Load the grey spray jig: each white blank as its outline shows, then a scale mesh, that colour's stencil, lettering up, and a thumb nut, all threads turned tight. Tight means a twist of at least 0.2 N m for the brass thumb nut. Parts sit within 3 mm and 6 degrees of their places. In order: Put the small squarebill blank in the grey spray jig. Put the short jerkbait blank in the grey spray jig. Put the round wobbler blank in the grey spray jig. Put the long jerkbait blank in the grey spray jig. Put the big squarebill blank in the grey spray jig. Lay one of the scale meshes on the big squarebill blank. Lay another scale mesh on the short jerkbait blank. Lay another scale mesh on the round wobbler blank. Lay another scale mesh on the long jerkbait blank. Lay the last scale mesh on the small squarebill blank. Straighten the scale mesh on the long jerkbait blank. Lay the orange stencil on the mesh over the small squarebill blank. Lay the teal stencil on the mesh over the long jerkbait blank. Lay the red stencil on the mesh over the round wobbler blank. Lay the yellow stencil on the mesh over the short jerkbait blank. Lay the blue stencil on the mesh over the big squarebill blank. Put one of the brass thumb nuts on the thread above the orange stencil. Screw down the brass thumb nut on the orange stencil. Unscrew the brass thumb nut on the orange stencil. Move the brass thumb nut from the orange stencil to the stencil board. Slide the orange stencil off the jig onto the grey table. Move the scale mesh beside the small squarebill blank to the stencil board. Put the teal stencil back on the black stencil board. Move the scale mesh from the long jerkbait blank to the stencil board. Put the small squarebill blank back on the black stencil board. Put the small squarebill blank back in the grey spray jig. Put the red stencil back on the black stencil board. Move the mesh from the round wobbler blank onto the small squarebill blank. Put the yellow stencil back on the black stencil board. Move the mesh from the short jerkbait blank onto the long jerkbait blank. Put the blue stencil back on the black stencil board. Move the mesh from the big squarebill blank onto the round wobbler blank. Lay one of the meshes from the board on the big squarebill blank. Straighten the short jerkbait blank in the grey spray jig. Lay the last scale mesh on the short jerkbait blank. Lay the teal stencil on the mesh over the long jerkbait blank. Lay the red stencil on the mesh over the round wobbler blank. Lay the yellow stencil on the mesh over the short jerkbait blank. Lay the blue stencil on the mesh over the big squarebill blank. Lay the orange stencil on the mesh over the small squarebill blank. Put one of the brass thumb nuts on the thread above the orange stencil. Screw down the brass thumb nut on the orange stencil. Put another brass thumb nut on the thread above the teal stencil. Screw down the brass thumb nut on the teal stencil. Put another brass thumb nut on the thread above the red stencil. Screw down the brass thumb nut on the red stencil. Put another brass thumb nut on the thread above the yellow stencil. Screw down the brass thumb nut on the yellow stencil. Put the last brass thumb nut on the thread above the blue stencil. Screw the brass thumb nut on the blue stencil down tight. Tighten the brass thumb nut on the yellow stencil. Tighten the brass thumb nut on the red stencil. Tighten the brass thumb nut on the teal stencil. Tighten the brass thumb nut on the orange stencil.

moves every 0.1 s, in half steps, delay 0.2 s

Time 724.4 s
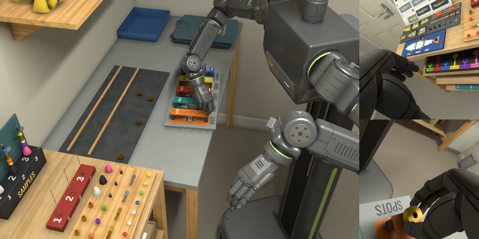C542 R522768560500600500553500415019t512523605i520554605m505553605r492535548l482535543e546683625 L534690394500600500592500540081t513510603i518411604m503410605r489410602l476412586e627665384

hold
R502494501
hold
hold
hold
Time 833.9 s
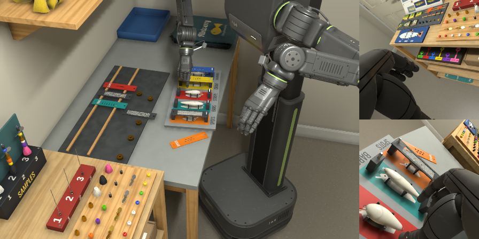C542 R505763609501600498486498401032t512509605i513570605m505536562r492534556l482533549e503673690 L546690456500600500578500563081t513510603i518411604m503410605r489410602l476412586e638665471

R545502560
R530508537
R516518519
R507518508
hold
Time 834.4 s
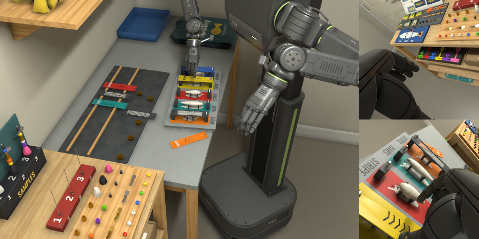C542 R513765621500600498486498401032t512509605i513570605m505536562r492534556l482533550e502664691 L546690456500600500578500563081t513510603i518411604m503410605r489410602l476412586e638665471

R500504503
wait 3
Ri500501500m500500501
Rt500497500i501504500m499501506
Rt500491501i503511501m499505522
Rt500485500i505515500m499526538
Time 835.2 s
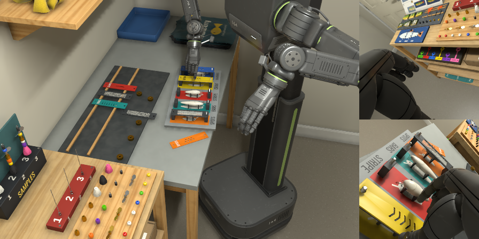C542 R513766622500600498486498401032t512509605i513570605m505536562r492534556l482533550e503665691 L546690456500600500578500563081t513510603i518411604m503410605r489410602l476412586e638665471

Rt500484498i505514499m501547536
Ri503508498m501544521
Ri503504499m500531505
Rm500514500
Rm500506499
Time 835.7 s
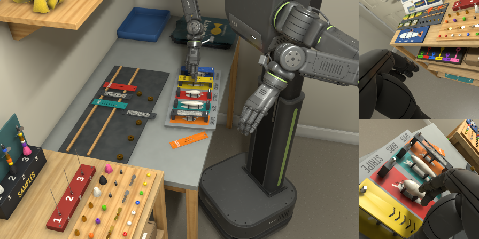C542 R513766622500600498486498401081t512491603i518587605m505580606r492534556l482533550e503665691 L546690456500600500578500563081t513510603i518411604m503410605r489410602l476412586e638665471

hold
hold
Rt500510501i500496501m500496500
R502500501500500497500t500515501i500490501m500490500
Rt500516501i500487501m500487500
Rt500507500i500489500m500488500
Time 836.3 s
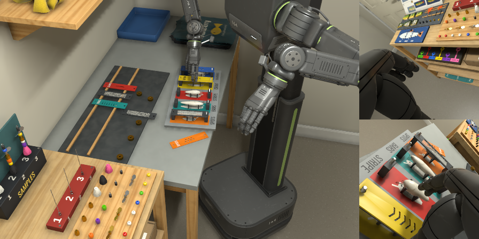C542 R513766622501600498486498401080t512495604i520586605m505587605r492534556l482533550e503665691 L546690456500600500578500563081t513510603i518411604m503410605r489410602l476412586e638665471

Rt500506500i500491499m500489500
Rt500507500i500499500m500498500r500500499
Rt500503500i500499500m500499500r500499500
R500500500t500502500i500498500m500499500r500499500
R500508500500500503500t501505500i500494500m500495500r500500499l500500499
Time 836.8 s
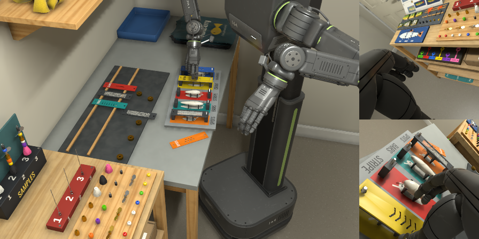C542 R513766622502600498486498401051t512509604i520573605m505573605r492534555l482533550e503665691 L546690456500600500578500563081t513510603i518411604m503410605r489410602l476412586e638665471

R501516498t500499500i499500500m501500500r500501500l500500501
R503522500500500503500i500499500m500499500
R502524501r500500501l500500501
R502524501
R502520501
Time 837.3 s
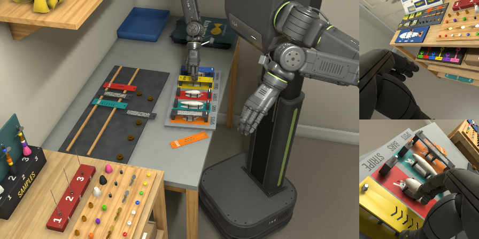C542 R513769621500600498486498401048t513510604i520570605m505571605r492534555l482533550e504669691 L546690456500600500578500563081t513510603i518411604m503410605r489410602l476412586e638665471

R502514501
R502508501t500503500i500497500m500497500
R500504500t500505500i500495500m500495500
Rt500505500i500495500m500495500
R500500500500500497500t500505500i500495500m500495500
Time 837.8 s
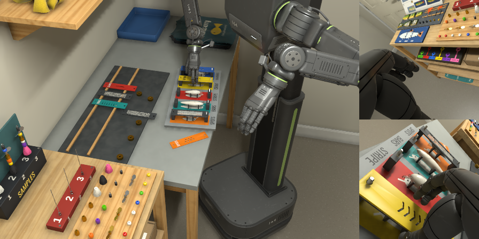C542 R513773621500600498486498401046t512510604i520568605m505569605r492534556l482533550e506672692 L546690456500600500578500563081t513510603i518411604m503410605r489410602l476412586e638665471

Rt500504500i500495500m500495500
Rt500499500i500495500m500495500
Ri500498500m500495500
Rt500503500m500499500
Rt501510499i500498499m500499499r500500498l501500498
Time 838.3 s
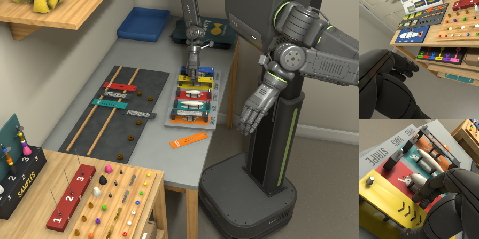C542 R513773621501600498486498401036t512513604i520561605m505562605r492534556l482533550e506672692 L546690456500600500578500563081t513510603i518411604m503410605r489410602l476412586e638665471

Rt501511499i499497499
Ri499496499m500497499r500500497
Rl500500498
R502500501t500508499i500495499r500500498
Rr500500498l500500498
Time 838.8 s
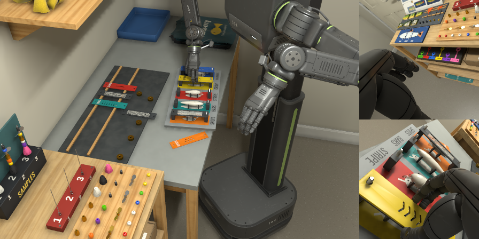C542 R513773621501600498486498401034t513515605i520562605m505562605r492534553l482533547e506672692 L546690456500600500578500563081t513510603i518411604m503410605r489410602l476412586e638665471

Rr500500498l500500498
hold
Rr500500498l500501498
R502498501
R502496501
R500492500
R500490500t501508499i499496500r500501499
R500488500
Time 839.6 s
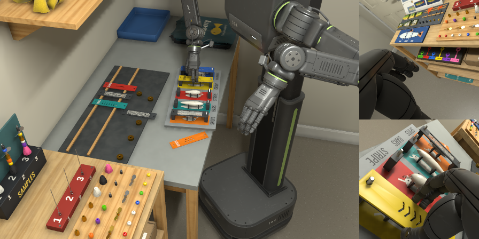C542 R513772622501600498486498401034t512515605i520561605m505562605r492534549l482534544e505671692 L546690456500600500578500563081t513510603i518411604m503410605r489410602l476412586e638665471

R502488501
R502486501
R502486501
R502484501i500495499r500501499
R502486501
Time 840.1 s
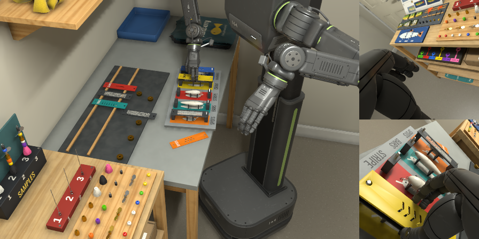C542 R513770621501600498486498401034t512515605i520562606m505562605r492534549l482534544e504669691 L546690456500600500578500563081t513510603i518411604m503410605r489410602l476412586e638665471

hold
hold
hold
R502486501t501510498m500496499
R499476502t501512498i499494499m500494499l500501499
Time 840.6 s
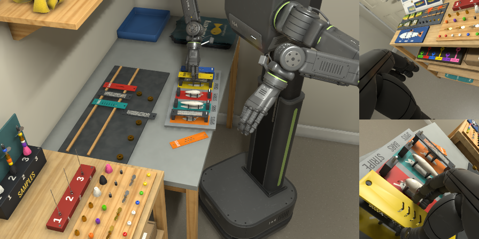C542 R513768621501600498486498401034t512515605i520561605m505562605r492535548l482534544e504667691 L546690456500600500578500563081t513510603i518411604m503410605r489410602l476412586e638665471

R490472503r499501499
R474476505t501512498i499493499
R443484510499502502500l500500499
R414492516500504500500
R408496517
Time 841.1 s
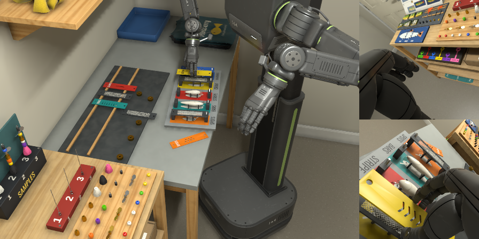C542 R509763622501600498486498401034t512515604i520561606m505561605r491536547l482535543e501661690 L546690456500600500578500563081t513510603i518411604m503410605r489410602l476412586e638665471

R415498517500504500500
R428498514
R432498515e514508508 Le500502500
R418500517500504500500e516514509 Le500500500
R390500521500506500500e508522503 Le502500501
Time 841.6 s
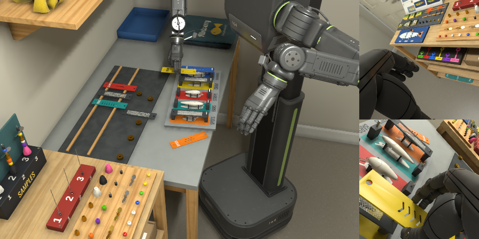C542 R491763625502600498483499401034t512515604i520561606m505561605r491536547l481535543e501659690 L546690456500600500578500563081t513510603i518411604m503410605r489410602l476412586e638665471

R364498527500508500500
R350496529499508502500
R345498528499508502500
R345500528499508502500
R348508528500506500500
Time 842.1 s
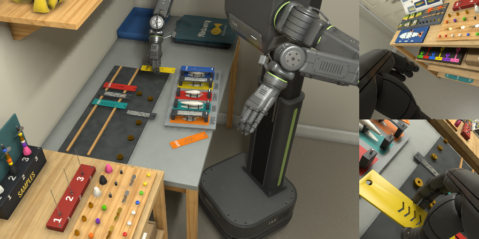C542 R463763630502600498478498402034t512515604i520561606m505561605r491536547l481535543e500665689 L546690456500600500578500563081t513510603i518411604m503410605r489410602l476412586e638665471

R350520529500506500500
R368538525502506501500e450582436
R396556520500506503500
R432562512
R465556507
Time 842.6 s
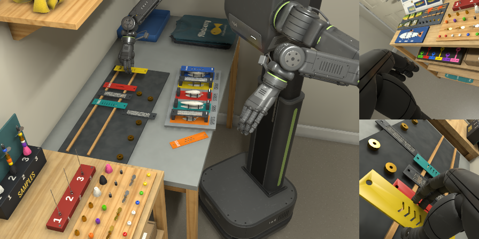C542 R433769635503600497474498403034t512515604i520561606m505561605r491536547l481535543e491682678 L546690456500600500578500563081t513510603i518411604m503410605r489410602l476412586e638665471

R489544502
R500532503
R502524501
R502518501
R500512500
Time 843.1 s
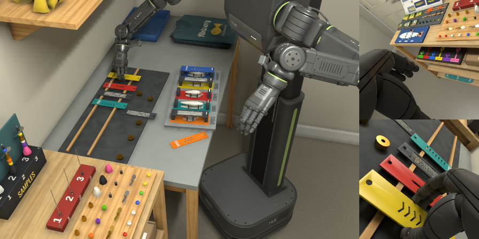C542 R428779636502600497474498404034t512515604i520561606m505561605r491536547l481535543e488690671 L546690456500600500578500563081t513510603i518411604m503410605r489410602l476412586e638665471

hold
R503502500501500498500t500506499i500497499m500497499
Rt500499500i500499500m500499500
R502500501500500497500i500501500m500501500
Rt500499500i500502500m500502500
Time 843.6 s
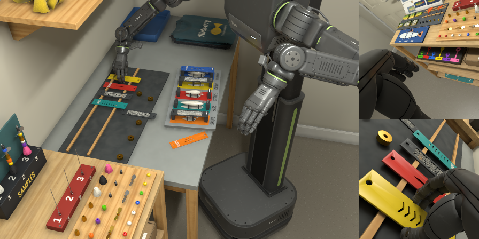C542 R428780636503600498474498404035t512514604i520561605m505561606r491536547l481535543e488692669 L546690456500600500578500563081t513510603i518411604m503410605r489410602l476412586e638665471

Rt500499500i500503500m500503500
Rt500498500i500503500m500503500
Rt500494500i500507500m500507500r500498502l500499503
Rt500496500r500498503
Rr500498506l501498505
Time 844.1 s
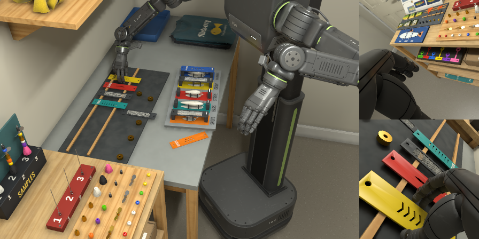C542 R428780636504600497474498404043t512511604i520566606m505566606r491536547l481535543e488692669 L546690456500600500578500563081t513510603i518411604m503410605r489410602l476412586e638665471

Rl501500503
R503498500
Rr500500502l500500501
Rl500499502
Rr500500502
hold
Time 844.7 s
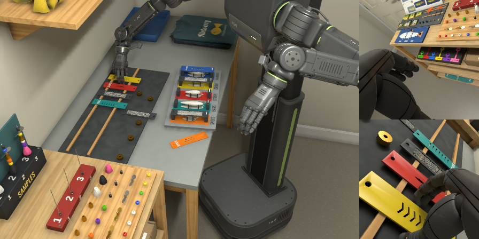C542 R428780636504600497474498404050t512508604i520570606m505570606r491534555l482533550e488692669 L546690456500600500578500563081t513510603i518411604m503410605r489410602l476412586e638665471

hold
R503484500
R504468501
R516446499
R535430496
R571428488499498502500
R607436482499496502500
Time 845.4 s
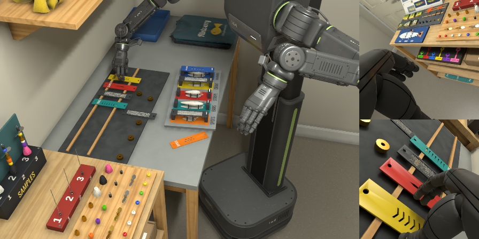C542 R430773636503600498474499404050t512508604i520570606m505570606r491534555l482533550e489685675 L546690456500600500578500563081t513510603i518411604m503410605r489410602l476412586e638665471

R635452475499494502500
R649468473500492500500
R655482472500492500500
R656492473500492500500
R656496470499492502500
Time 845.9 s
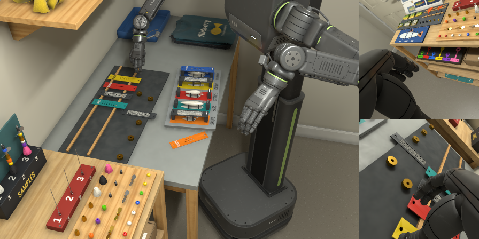C542 R457763631501600499477499403050t512508604i520570606m505570606r491534555l482533550e499667688 L546690456500600500578500563081t513510603i518411604m503410605r489410602l476412586e638665471

R652498472499492502500
R624498477498494499500
R592498483498496499500
R567498487
R555500489500496500500e486488492 Le500502500
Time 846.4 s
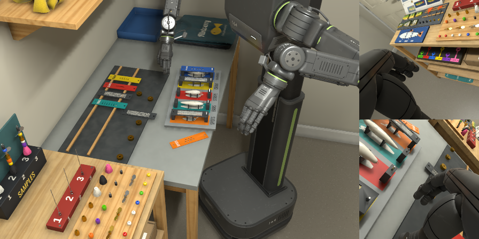C542 R485763626500600498482498402050t512508604i520570606m505570606r491534555l482533550e502660691 L546690456500600500578500563081t513510603i518411604m503410605r489410602l476412586e638665471

R553500489e483490490 Le499502502
R561500488e484496491
R587500482500496500500
R606502481
R601506485500496500500
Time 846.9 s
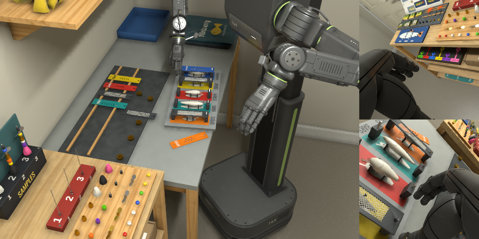C542 R498763624500600498484498401050t512508604i520570606m505570606r491534555l482533550e500658690 L546690456500600500578500563081t513510603i518411604m503410605r489410602l476412586e638665471

R577512490
R545520493
R521524495
hold
R502508501
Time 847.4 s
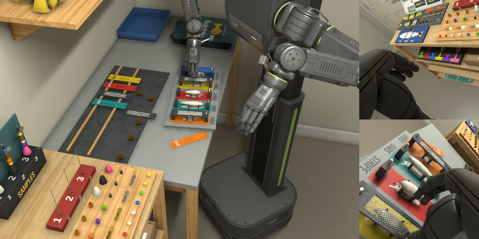C542 R513766621500600498486498401050t512508604i520570606m505570606r491534555l482533550e503665691 L547690456500600500578500563081t513510603i518411604m503410605r489410602l476412586e638665471

hold
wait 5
R499500502
hold
hold
hold
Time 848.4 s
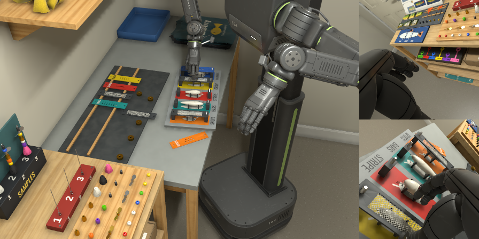C542 R513767621500600498486498401050t512508604i520570606m505570606r491534555l482533550e503666691 L546690456500600500578500563081t513510603i518411604m503410605r489410602l476412586e638665471

R502508501
R504518501
R504526501
R503526500
R502524501
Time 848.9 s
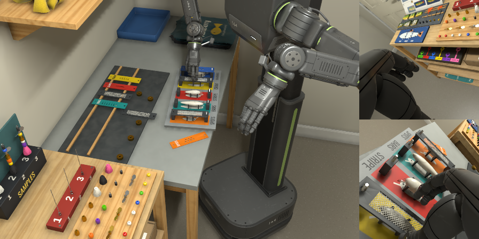C542 R513769621500600498486498401050t512508604i520570606m505570606r491534555l482533550e504669691 L546690456500600500578500563081t513510603i518411604m503410605r489410602l476412586e638665471

R502520501
R502514501
R500508500t500503500i500498500m500497500
R500504500t500505500i500495500m500495500
Rm500495500
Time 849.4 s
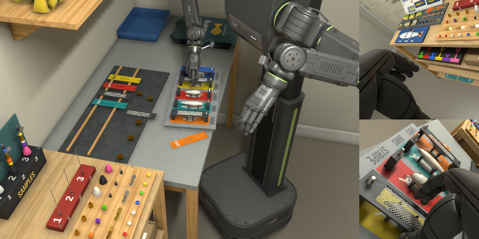C542 R513773621500600498486498401049t512509604i520570606m505570606r491534555l482533550e506673692 L546690456500600500578500563081t513510603i518411604m503410605r489410602l476412586e638665471

Rt500505500i500495500m500494500
Rt500504500i500495500m500494500
R502500501498500499500t500504500i500494500m500494500
Rt500499500i500494500m500494500
Rt500501500i500499500m500498499
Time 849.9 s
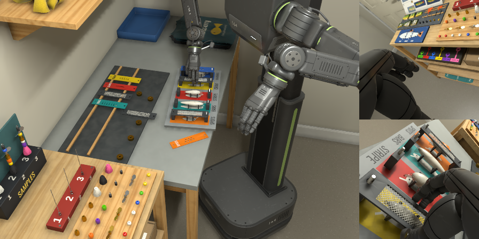C542 R513774621500600498486498401036t512514605i520562606m505562606r491534555l482533550e506673692 L546690456500600500578500563081t513510603i518411604m503410605r489410602l476412586e638665471

Rt501507499i500498499m500497498r500500499
Rt501513498i499497499m500496498r500500498l501500498
Rt501515498i499495499m500495499
Rt501513498m500494499r500500497
R500496500t501513498i500494499l501500498
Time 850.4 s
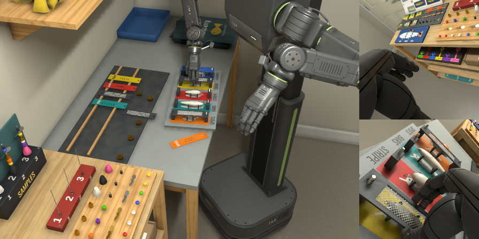C542 R513774621501600498486498401034t512514604i520561605m506561605r491534554l482533548e506673692 L546690456500600500578500563081t513510603i518411604m503410605r489410602l476412586e638665471

R500494500i500493499m499493498r500500498
R500490500r500500498l501500498
R500488500
R500486500m500493498r500500498l500500498
R502486501
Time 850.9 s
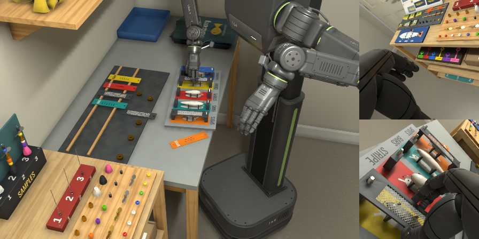C542 R513772621501600498486498401034t512515604i520561606m505561606r492533551l483533546e505672691 L546690456500600500578500563081t513510603i518411604m503410605r489410602l476412586e638665471

R502484501r500501498
R502482501
R500482500l500501499
R500486500
hold
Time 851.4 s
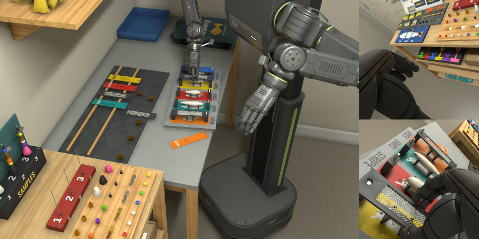C542 R513769621501600498486498401034t512515604i520561606m505561606r492534549l482533544e504668691 L546690456500600500578500563081t513510603i518411604m503410605r489410602l476412586e638665471

Rr500501499l500501499
R502498501
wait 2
R502488501r500501499l500501500
R500476500
R493472492
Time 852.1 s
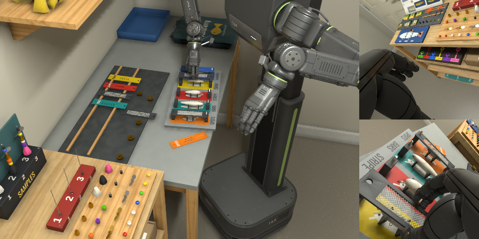C542 R513768621501600497486498401034t512515604i520561606m505561606r492535548l482535543e503667691 L546690456500600500578500563081t513510603i518411604m503410605r489410602l476412586e638665471

R484476481
R468484456
R454492434
R451496402
R458498378
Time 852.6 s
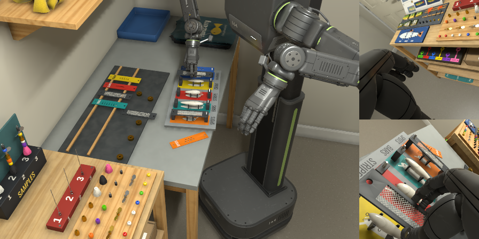C542 R509763617500600498486498401034t512515604i520561606m505561606r492536547l481535543e503667691 L546690456500600500578500563081t513510603i518411604m503410605r489410602l476412586e638665471

R485498362
R511498364
R526504387
R527510416
R521520451
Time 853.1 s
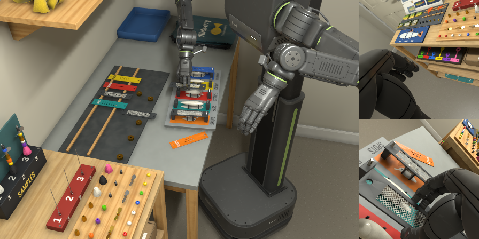C542 R504764591501600498486498401034t512515604i520561606m505561606r492536547l481535543e505695682 L546690456500600500578500563081t513510603i518411604m503410605r489410602l476412586e638665471

R511524478
R505520496
hold
R502504501
hold
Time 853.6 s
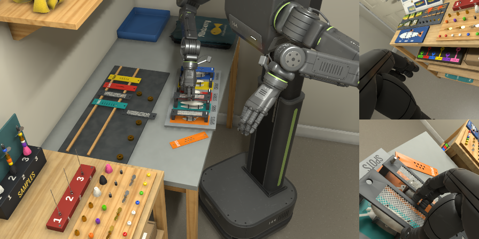C542 R507767582501600498486498401034t512515604i520561606m505561606r492536547l481535543e507703678 L546690456500600500578500563081t513510603i518411604m503410605r489410602l476412586e638665471

hold
hold
R500502503499500502500
R499506504
R499508504
R499510502
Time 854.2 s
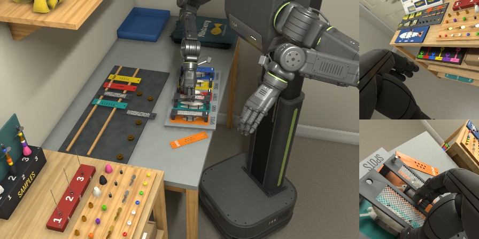C542 R507768582500600497486497401034t512515604i520561606m505561606r492536547l481535543e508704678 L546690456500600500578500563081t513510603i518411604m503410605r489410602l476412586e638665471

R500512500
R502514501
R502514501
R500514503
R502514501
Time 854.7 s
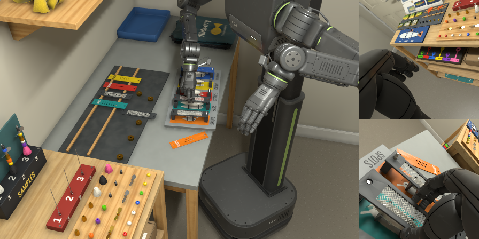C542 R507771582500600497486497401034t512515604i520561606m505561606r492536547l481535543e508705677 L546690456500600500578500563081t513510603i518411604m503410605r489410602l476412586e638665471

R502514501t501510499i499495499m500495499
Rt500503500i500498500m500498500
R500504503498500499500t500499500i500501500m500501500
Rt500499500i500502500
Rt500499500i500502500m500502500
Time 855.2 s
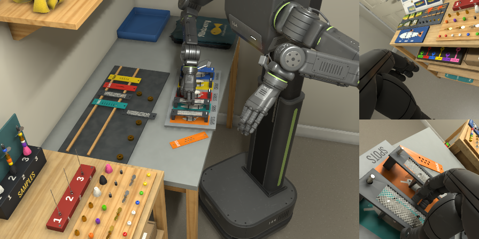C542 R507774582500600497486497401035t512514605i520561606m505561606r492536547l481535543e509706677 L546690456500600500578500563081t513510603i518411604m503410605r489410602l476412586e638665471

Rt500498500i500503500m500503500
Rt500495500i500507500m500507500r500499501l500499501
Ri500507500m500507500r500498503l500500502
Rt500498500r500499505l500499503
Rt500502500i499499500m500499500r500499507l501498505
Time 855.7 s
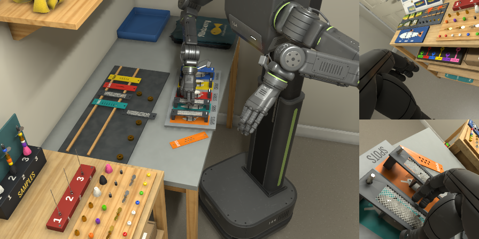C542 R507774582500600496486497401045t512510605i520567606m506567606r492535547l481535543e509705677 L546690456500600500578500563081t513510603i518411604m503410605r489410602l476412586e638665471

R502492501t500506500i499496500m500494500l501498505
R502478501l501499504
R489466505t500501500i500500499m500499500
R472462511497500500500t501506499i500497499m500497499
R439466519494500501500t500502500i500497500m500499500
